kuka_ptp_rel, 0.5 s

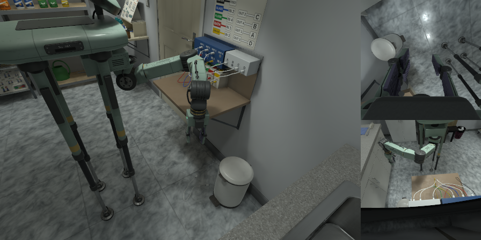R joints 25 107 85 96 -107 -93 -10, 356 -499 916, 0 -1 -100, -93 38 0, 48. Torso joints 604. Base. Camera -9 -960 1495, 41 66 -63, 86 -51 2

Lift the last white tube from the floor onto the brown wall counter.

PTP_REL {A1 12.48, A2 -5.60, A3 5.24, A4 3.21, A5 5.98, A6 4.55, A7 10.95}
